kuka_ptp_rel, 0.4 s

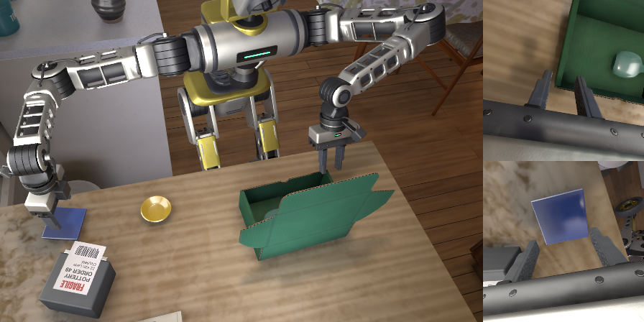R joints 124 102 -114 91 -96 100 -77, 298 -582 77, 0 0 -100, -92 38 0, 76. L joints 122 32 -115 121 -93 68 -96, 425 92 123, 38 -2 -93, -6 -100 0, 34. Torso joints 295. Base. Camera 882 -389 952, -53 26 -81, 36 93 6

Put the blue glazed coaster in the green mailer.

R: PTP_REL {A1 -0.29, A2 0.08, A3 0.15, A4 -0.93, A5 -0.14, A6 -0.26, A7 -1.01}
